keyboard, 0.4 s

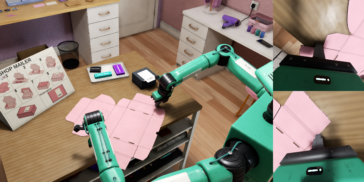R 154 989 1061, -17 97 18, 83 4 56, 0. L -143 991 742, 7 100 4, 28 -6 96, 0. Base. Camera 1864, 2 64 77, 100 -3 0

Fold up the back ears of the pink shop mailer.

R> a38 r1 w30 i5 j4 L> d64 f6 s39 k1 l1
